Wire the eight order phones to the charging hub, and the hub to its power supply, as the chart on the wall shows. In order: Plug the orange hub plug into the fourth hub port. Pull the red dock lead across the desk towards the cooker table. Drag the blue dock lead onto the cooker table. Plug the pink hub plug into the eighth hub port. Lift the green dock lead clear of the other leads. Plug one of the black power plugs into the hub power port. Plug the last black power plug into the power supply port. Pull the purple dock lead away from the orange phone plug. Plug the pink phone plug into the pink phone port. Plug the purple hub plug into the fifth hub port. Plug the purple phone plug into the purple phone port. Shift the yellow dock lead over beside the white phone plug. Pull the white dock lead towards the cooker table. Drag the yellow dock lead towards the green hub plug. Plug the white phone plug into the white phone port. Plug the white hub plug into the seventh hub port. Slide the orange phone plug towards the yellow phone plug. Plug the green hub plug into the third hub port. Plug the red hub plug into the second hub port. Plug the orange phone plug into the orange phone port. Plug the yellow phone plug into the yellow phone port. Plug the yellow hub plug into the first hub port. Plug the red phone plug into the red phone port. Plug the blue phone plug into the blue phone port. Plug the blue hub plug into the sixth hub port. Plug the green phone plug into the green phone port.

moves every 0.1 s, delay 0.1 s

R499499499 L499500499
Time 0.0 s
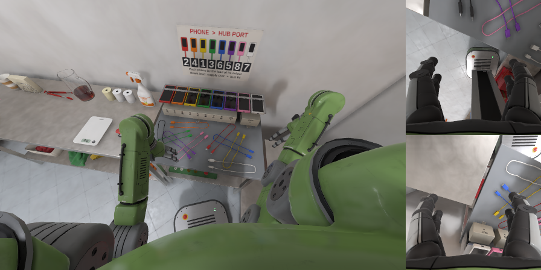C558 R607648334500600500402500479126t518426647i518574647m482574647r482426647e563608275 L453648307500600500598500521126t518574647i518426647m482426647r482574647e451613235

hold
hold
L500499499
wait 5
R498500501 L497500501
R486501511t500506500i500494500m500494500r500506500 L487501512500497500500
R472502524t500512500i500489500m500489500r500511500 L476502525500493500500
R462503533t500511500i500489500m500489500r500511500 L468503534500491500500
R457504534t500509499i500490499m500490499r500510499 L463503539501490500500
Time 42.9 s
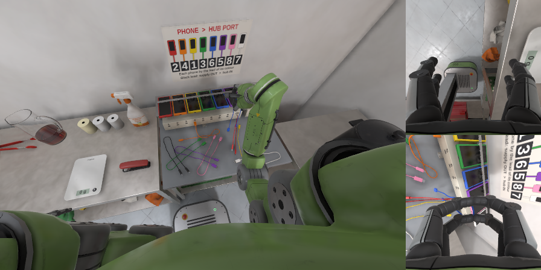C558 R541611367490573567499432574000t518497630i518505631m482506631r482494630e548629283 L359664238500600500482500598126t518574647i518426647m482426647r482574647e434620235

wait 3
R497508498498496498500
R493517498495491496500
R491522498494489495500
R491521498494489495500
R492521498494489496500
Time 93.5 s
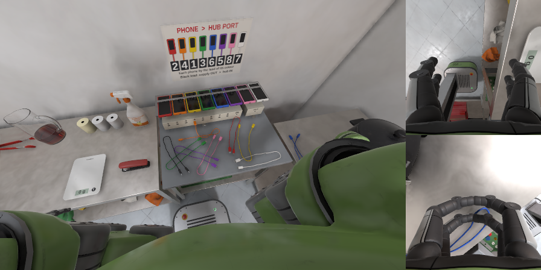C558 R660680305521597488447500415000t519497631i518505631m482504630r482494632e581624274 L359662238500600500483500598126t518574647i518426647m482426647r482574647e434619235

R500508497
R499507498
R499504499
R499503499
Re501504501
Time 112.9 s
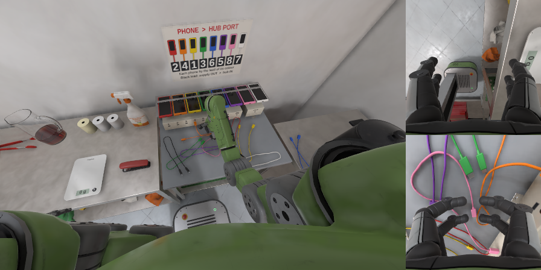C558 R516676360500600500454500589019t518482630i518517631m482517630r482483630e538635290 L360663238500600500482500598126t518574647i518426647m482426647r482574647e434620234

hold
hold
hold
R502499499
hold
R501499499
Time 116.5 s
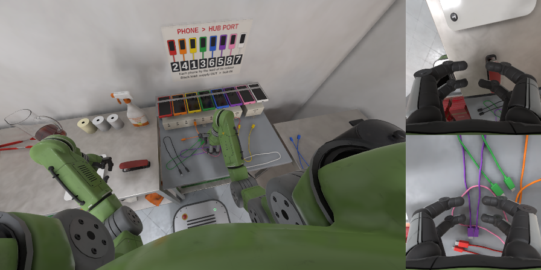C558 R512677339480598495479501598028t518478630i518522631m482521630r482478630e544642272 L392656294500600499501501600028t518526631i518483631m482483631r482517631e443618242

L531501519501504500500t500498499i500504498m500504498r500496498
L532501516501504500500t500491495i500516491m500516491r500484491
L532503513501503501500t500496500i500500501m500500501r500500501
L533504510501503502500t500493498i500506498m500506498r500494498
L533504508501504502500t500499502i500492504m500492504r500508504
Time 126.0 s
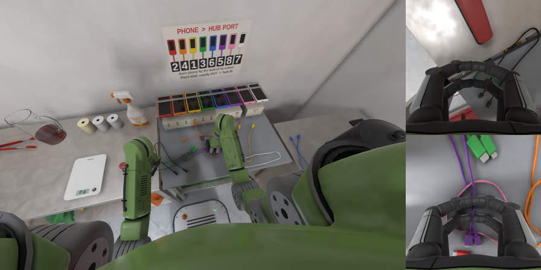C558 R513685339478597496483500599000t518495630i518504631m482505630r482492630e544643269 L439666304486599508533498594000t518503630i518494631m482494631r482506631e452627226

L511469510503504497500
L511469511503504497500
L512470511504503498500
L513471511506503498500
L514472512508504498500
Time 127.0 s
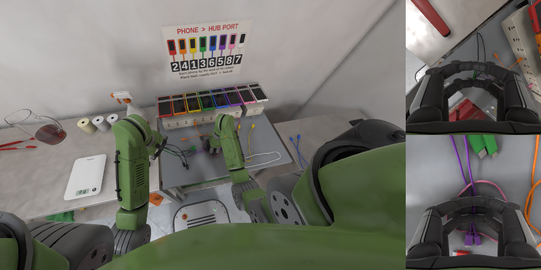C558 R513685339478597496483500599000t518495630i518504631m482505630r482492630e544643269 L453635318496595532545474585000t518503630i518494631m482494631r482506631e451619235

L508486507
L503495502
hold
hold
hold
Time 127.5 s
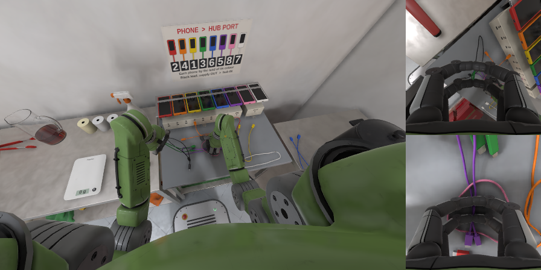C558 R513685339478597496483500599000t518495630i518504631m482505630r482492630e544643269 L456630321498593537547469583000t518503630i518494631m482494631r482506631e452618237

hold
L500500499
L499500499
hold
L500500499
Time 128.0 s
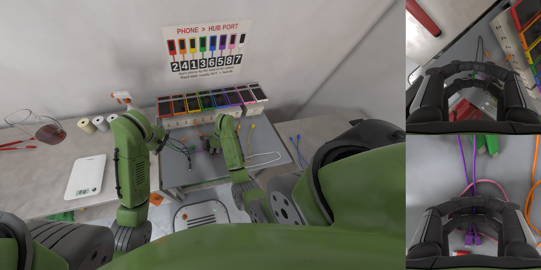C558 R513685339478597496483500599000t518495630i518504631m482505630r482492630e544643269 L456630321498593537547468583000t518503630i518494631m482494631r482506631e452618237

hold
hold
hold
hold
hold
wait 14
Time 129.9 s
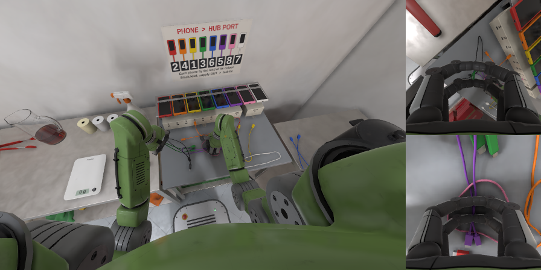C558 R513685339478597496483500599000t518495630i518504631m482505630r482492630e544643269 L456630321498593537546469583000t518503630i518494631m482494631r482506631e452618237

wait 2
R501498499 L494491497503501501500
R502494500 L489483494505502503500
R504493500m500467467 L486480492506502503500
R506494500 L486480491506502503500
R506496500 L486479491506502503500r500466465e500500495
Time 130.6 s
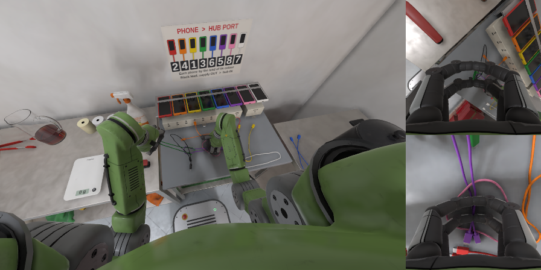C558 R514683339478597496483500598000t518495630i518504631m482505631r482492630e545643269 L451623319496590543550464579000t518503630i518494631m482494631r482506631e451617234

R507498500 L486480492506502504500e500501498
R507499500 L486481493505502504500
R506499501 L485481493505502503500
R504499501 L486483492504501503500
L488485492503500504500e500499499
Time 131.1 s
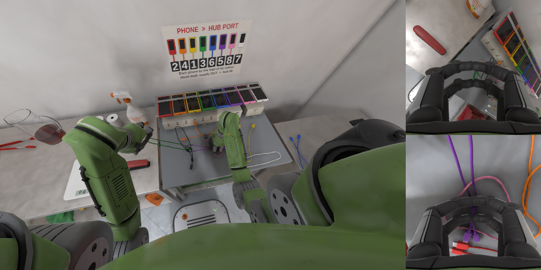C558 R517682340478597496483500598000t518495630i518504631m482505631r482492630e545642270 L443613315493585553555459573000t518503630i518494631m482495631r482506632e452617231

L489487493503500504500e500499500
L488487494503500504500e500498499
L487487493502500504500e500498500
L487487493502501505500r500466464e500499502
L486486492503501505500m500532465e500497501
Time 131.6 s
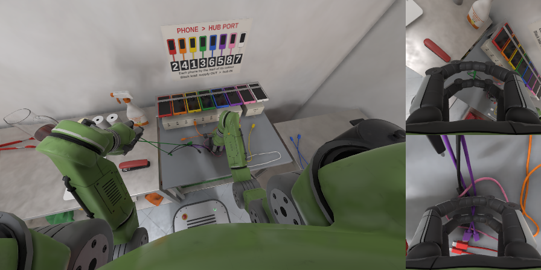C558 R517681340477597496482500598000t518495630i518504631m482505631r482492630e545642270 L437606313487582556558460571000t518503630i518494631m482496631r482506633e452616231

L486484492503500504500m500532466r500465462e501495499
R505505499 L485483491503500504500e501493499
L484482491502500505500t500476478m500531465r500464461e501492499
L492492494r500466465e500496500
hold
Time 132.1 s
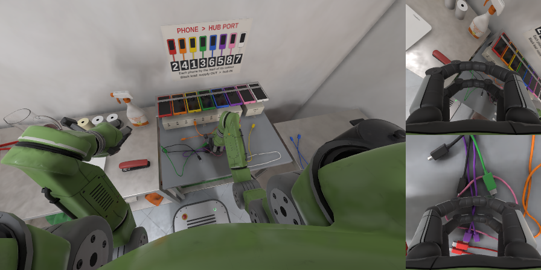C558 R518682340478597496483500598000t518495630i518504631m482505631r482492630e545642270 L430599309481578560562462569000t518503630i518494631m482496631r482505631e452615231

L500500500500500500500
Lt500496497i500509495m500506495r500491495
L501500499t500498498i500507496m500504496r500494496
Lt500497496i500509494m500507494r500492494
Lt500492493i500514489m500512490r500487489
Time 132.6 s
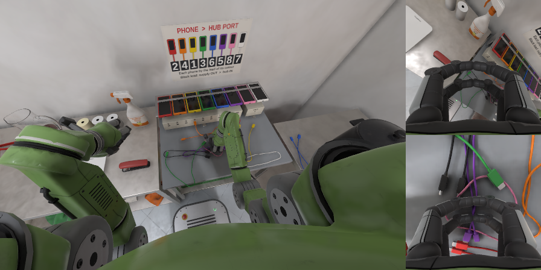C558 R518682340478597496483500598000t518495630i518504631m482505631r482492630e545642270 L430599309481578560562462569000t518505631i518494632m482495631r482506632e452615231

Lt500494494i500510492m500509493r500490492
L500501499500499499500t500497497i500505496m500504497r500495496
Rt501518484i500472473m500472474r500528475 L503513499498489494500t500501498i500501497m500501498r500499497
Rt501504494i500490490m500490490r500512490 L506529499495476487500t500507500i500494499m500493500r500506499
Rt500491500i500509499m500508499r500495499 L508540498493468482500t500512501i500487501m500487502r500512501
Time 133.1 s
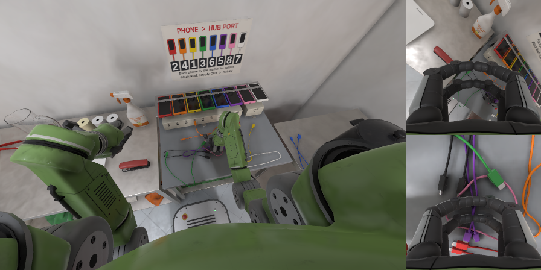C558 R518682340478597496483500598000t518495630i518504631m482505631r482492631e545642270 L431604309480580556551460576000t518507629i518494629m482494629r482507630e452615231

Rt500488501i500513500m500512500r500490500 L509545498493464480500m500487502r500512502
Rt500490502m500513501r500489501 L509546499492463480500m500492501r500508501
Rt500495501m500508501 L509546499492462480500t500501500i500498500m500498500r500503500
R500499499m500502501r500498501 L509545499492462480500r500499500
R500498499m500499500 L510545499492462480500t500499500i500501500m500501500r500499500
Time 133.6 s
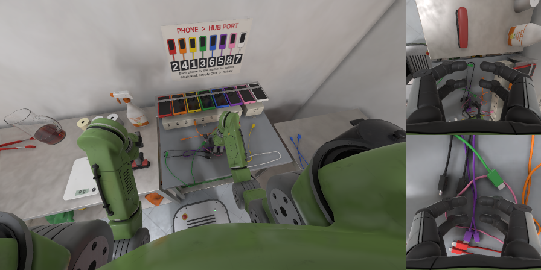C558 R518682340478597496483500598018t518483630i518516630m482518630r482482630e545642270 L435628308483594530476467591020t518518630i518482631m482481631r482518631e452619231

R500494499r500501500 L512544500492461485500t500499500m500502500r500499500
R500489499m500499500 L513542502492459491500t500499500i500501500r500499500
R497485497500502499500 L514542503491458494500i500501500
R491484494500505497500 L515541504491458495500t500499500i500501500r500499500
R484489488500509494500 L515541505490458496500i500501500
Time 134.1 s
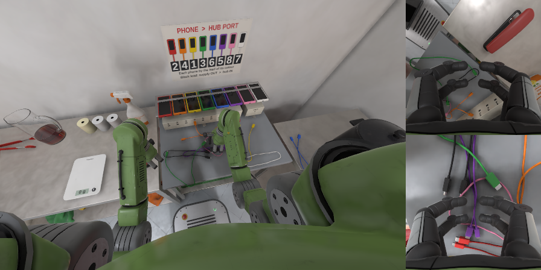C558 R517677339479598497485500599018t518483631i518517630m482517631r482483631e545641270 L442653309490599504415490551018t518517630i518483631m482483630r482517631e451621235

R477495483500512492500 L515541504490458496500t500499500i500501500m500501500r500499500
R474499481500514491500 L514539504491460496500
R473500480499515491500 L513535503493464496500
R474500481499514492500 L508522502496476497500
R476499483500513492500
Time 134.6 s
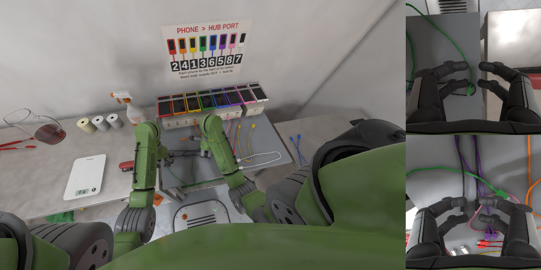C558 R504675330494600500509501600018t518483631i518517630m482517631r482483631e542641267 L450673311502599483401499483016t518516631i518484631m482484630r482516631e451626245

R485499488500509495500 L501500499
hold
L501499499500500500500
R501500500
hold
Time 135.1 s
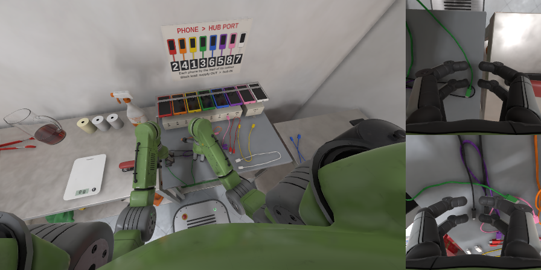C558 R499675327500600500519500598018t518483631i518517630m482517631r482483631e539640267 L451674311503598483402499479016t518516631i518484631m482484630r482516631e451628246

Rt500502500i500499500m500498500r500502500 L500500500
R498502499503496505500t500504498i500494497m500494497r500506497e500499500 L499509502498500499500e499499506
R496507498506492510500t500501500i500499500m500499500r500501500e504501494 L498520505495500499500e499500513
R495510498508491514500t500504498i500494497m500494497r500506497 L499523506495500499500
R495510498509491516500t500510495i500485492m500485492r500515492e511507485 L500521504e499503508
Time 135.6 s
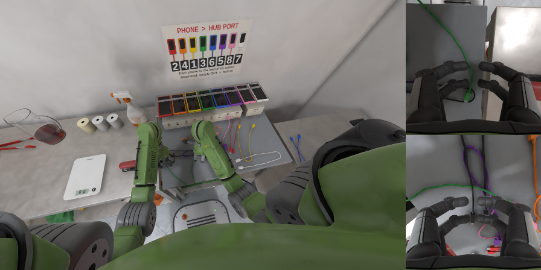C558 R498677327491600504512497599013t518485630i518514629m482514630r482486629e541641265 L450680313504597478402500480016t518516631i518484631m482484630r482516631e451627249

R496509499508491515500t500500501i500500501m500500501r500500501 L500514501
R496510498507492513500i500506504m500506504r500494504 L500507499500500500500t500499500i500502500m500501500r500498500
R497510498505495508500 L500503499500500500500t500496500i500505500m500504501r500496501
R499511499r500496502 Lt500496500m500504501r500496501
R500507500501500501500 Lt500496500i500505500m500504501r500496501
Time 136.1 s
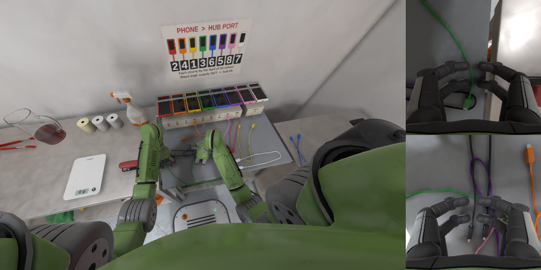C558 R495682327470594512501487599012t518486630i518514630m482514631r482486630e548645255 L450684314505597477402500479010t518513631i518487631m482487630r482513630e450628252

R500503500 Lt500496500i500505500m500504501r500496501
Li500505500m500504501r500496501
Rt500502500i500498500m500498500r500500501 Lt500496500i500505500m500504501r500496501
Rt500506500i500495500m500495500r500503501 Lt500496500i500505500m500504501r500496501
Rm500495500 Lt500496500i500505500m500504501r500496501
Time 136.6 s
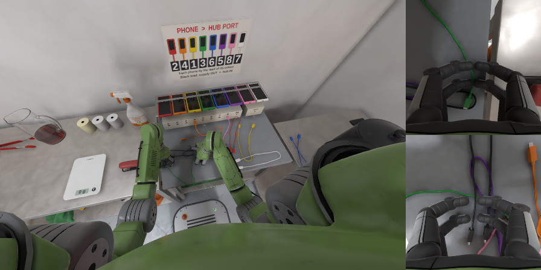C558 R495683327469594513501487599011t518487631i518514631m482514631r482487629e548645254 L450684314505597477402500479000t518508631i518494631m482492630r482508630e451628252

Rt500504500i500495500m500495500r500503502 Lt500495499i500506499m500505500r500495500
Rt500503500i500495500m500495500r500503502 Lt500495499m500505500r500495500
Rt500503500i500495500m500495500r500503502 Lt500494499m500501500r500499500
Rt500504500i500495500m500494499r500504501 Lt500497498i500505497m500503499r500497499
Rt500504500i500495500m500494499r500504501 Lt500490492i500517488m500514491r500486491
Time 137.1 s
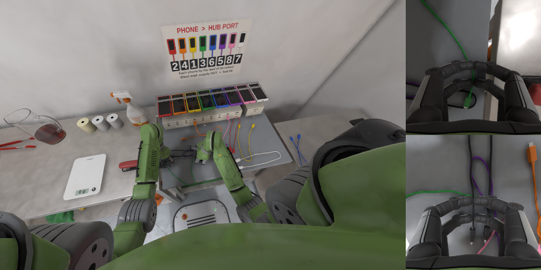C558 R495683327469594513501487599000t518493631i518507631m482507632r482491630e548645254 L450684314505597477402500479000t518505633i518494633m482493631r482507631e450628252

Rt500505500i500494500m500493499r500505501 Lt500482484i500528475m500526480r500475480
Rt500506499i500494499m500498499r500499500 Lt500475476i500535462m500534467r500467467
Rt500503497i500494496m500495497r500503498 Lt500476477i500535463m500533468r500467468
Rt500511491i500482487m500483489r500515491 L500497498502500500500t500477478i500535464m500533469r500467469
Rt500519483i500471474m500472477r500526480 L500491497505500501500
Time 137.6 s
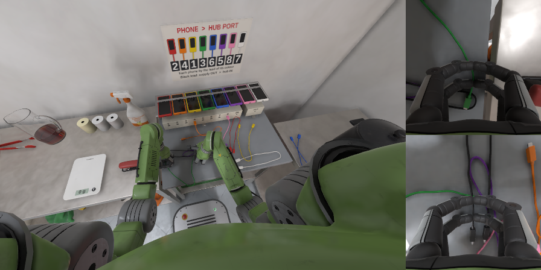C558 R495683327469594513501487599000t518495632i518506633m482506632r482492630e548645254 L450684314505597477402500479000t518504631i518495631m482494629r482506629e451628252

R501498499497499496500t500525476i500465462m500466464r500534468 L502485495508501502500
R501493497495498491500i500465463m500467466r500533469 L505483489509503502500
R500491490494496492500t500524478i500465464m500468467r500532470e493497512 L509488481505507501500r500467468e502496473
R500493481493494495500m500468468e497497505 L513497473500511500500e501494473
R501500479493494499500 L515503470498512500500
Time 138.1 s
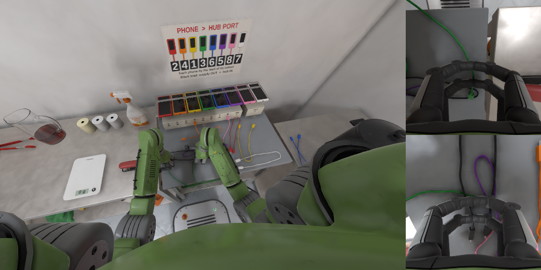C558 R495682324478597505496494600000t518496631i518505631m482503630r482494629e546644257 L453678308501599489401500487000t518504630i518495631m482494630r482506630e452629240

R501507482495495502500 L514507471497511500500
R501507489497497502500t501518483i500471473m500474476r500527478e503506495 L509511481493507499500e499499490
R501504496t501504493i500489489m500491491r500510492 L505515491489503499500
Rt501490499i500508498m500510500r500493500 L502512498491500500500t500482484i500529473m500527476r500473476
Rt500488501i500512500m500514501r500489502 Lt500497494i500511489m500510491r500490491
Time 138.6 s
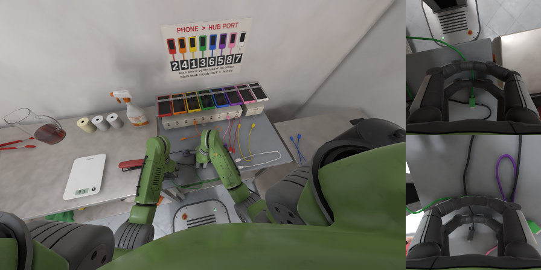C558 R496683318477597498490500599000t519494629i518505630m482504629r482494628e547645256 L458683298500597477400500500000t518504631i518495631m482494630r482506630e451627235

R500500499500500501500m500515502r500487503 Lt500510499i500491498m500492499r500508499
R500499498m500509501 Lt500512501i500487500m500488501r500512501
Rt500498500m500502500r500498500 Lm500487502r500513502
Rm500499500r500501500 Lt500505501m500492501r500508501
Lt500502500m500497500r500502500
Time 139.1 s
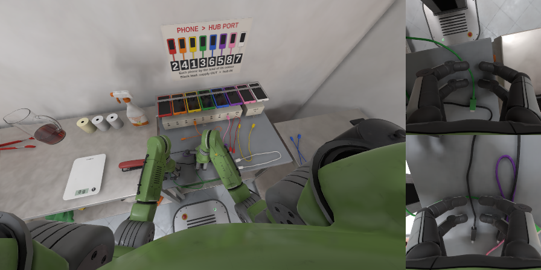C558 R495683318476597497490500599017t519483631i518516631m482519631r482482630e547645256 L458684298500597476400500500016t518516631i518484630m482483630r482517630e452627236

Rm500499500
hold
L500500499m500501501
hold
R500499499500500499500
R502495499500500495500
R504488500501501489500
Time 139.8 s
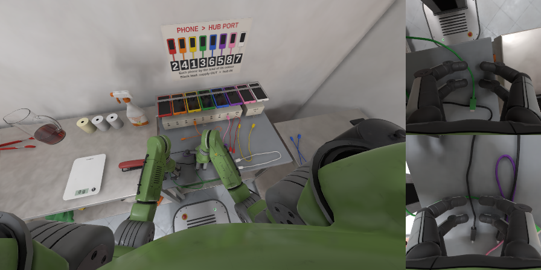C558 R495683318476597497490500599018t519483631i518516631m482517630r482483630e547645256 L458684298500597476400500500019t518518631i518483631m482483630r482518630e452627236

R508485500501503485500 L500493499500501500500
R512486500501504483500 L501485499501501500500
R510490500501503488500 L505478499504503500500e500487495
Re497496503 L509474499506505500500e499485491
L508481499505504500500
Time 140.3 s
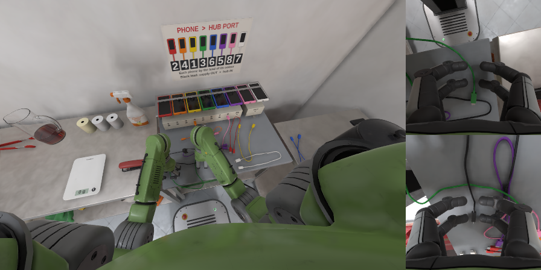C558 R501678318499600500494500600018t519483631i518516631m482517630r482483630e544641260 L459679298499598479400500502019t518518631i518483631m482483631r482518630e452624235

hold
hold
L500500500
R500501499 Lt500498500i500502500m500502499r500499500
R503508499500502500500 Lt500497499i500504498m500505498r500496499
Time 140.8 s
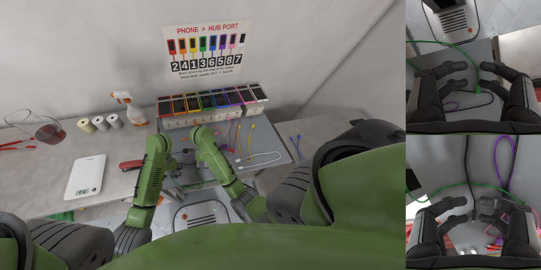C558 R501678318500600500495500600018t519483631i518516631m482517630r482483630e544642260 L460674298499599483400500506019t518518631i518483631m482483631r482518630e451622233

R506517501500504500500 Lt500499500i500501500m500501500r500499500
R507519501500504500500 Lt500497499i500505498m500505498r500495498
R508515500 Lt500500501i500499501m500499501r500500501
R506508500501501500500
R504503499
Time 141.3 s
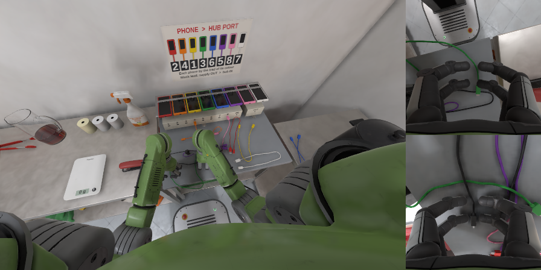C558 R503685319500600499499501600018t519483631i518516631m482517630r482483630e545645259 L460674298499599483400500506012t518514630i518487629m482487630r482514629e451622233

hold
Rt500501500i500499500m500499500r500501500
R500501499t500505500i500495500m500495500r500505500
hold
Ri500495500m500495500r500505500
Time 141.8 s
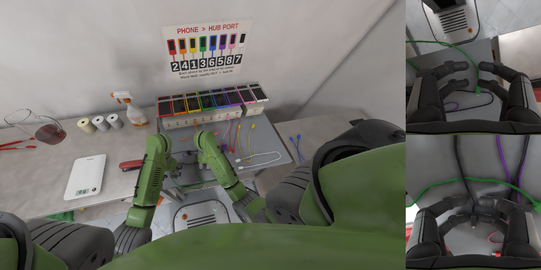C558 R504686319500600500500500600015t519484630i518515630m482516630r482485630e546645258 L460674298499599483400500506015t518515631i518485630m482485631r482515631e451622233

Rt500503500i500495500m500495500r500505500
Ri500496500m500501500r500499500
Rt500503500i500496500m500501500r500499500
Rt500504500i500495500
hold
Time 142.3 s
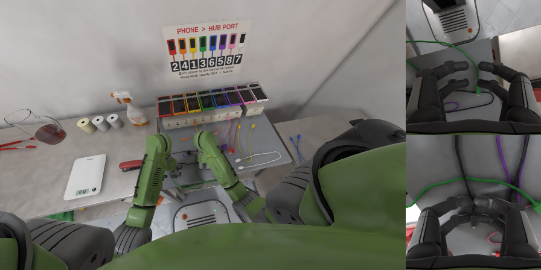C558 R504686319500600500500500600003t519490630i518509630m482513630r482487630e546645258 L460674298499599483400500506015t518515631i518485630m482485631r482515631e451622233

Rt500504500i500495500
Rt500504500i500499500
Rt500502498i500495497m500496498r500505498
Rt500512491i500481486m500481488r500519488
Rt500519483i500470473m500470476r500529476
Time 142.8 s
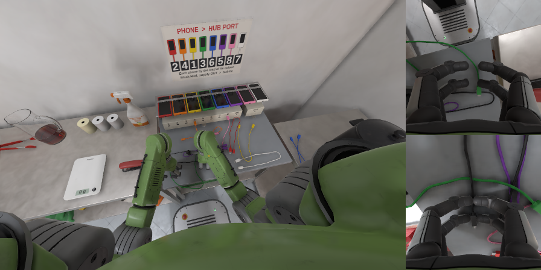C558 R504686319500600500500500600000t519492631i518508631m482513630r482487630e546645258 L460674298499599483400500506015t518515631i518485630m482485631r482515631e451622233

Rt500522481i500467468m500468472r500532471
Ri500468470
Ri500470472m500468472r500533471
hold
hold
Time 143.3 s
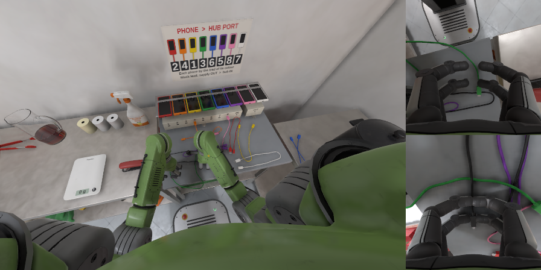C558 R504686319500600500500500600000t520495628i518504628m482511629r482488629e546645258 L460674298499599483400500506015t518515631i518485630m482485631r482515631e451622233

hold
Ri500469471
R500497499
R499492500
R499481502
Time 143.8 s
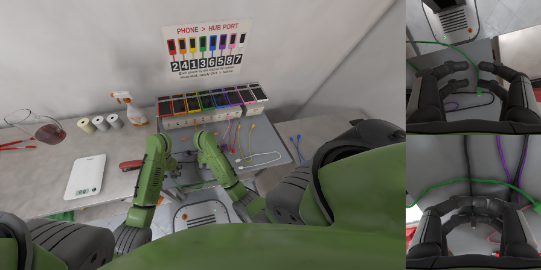C558 R504685319500600500500500600000t520494629i518504628m482511629r482489630e546645258 L460674298499599483400500506015t518515631i518485630m482485631r482515631e451622233

R499471504500499500500
R501465511500497500500
R503463519500494500500
R504467527500493500500
R505474534500493500500
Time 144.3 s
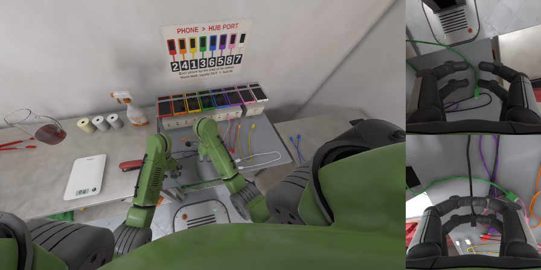C558 R505669325500600500494500600000t520494629i518504628m482511629r482489630e542636263 L460674298499599483400500506015t518515631i518485630m482485631r482515631e451622233

R505483540500493500500
R504490543501493500500 L501499500
R503494541501494500500 L508500503
R503495537501495500500 L517500506500499500500
R503496524501497500500 L527500510500498500500e503499515
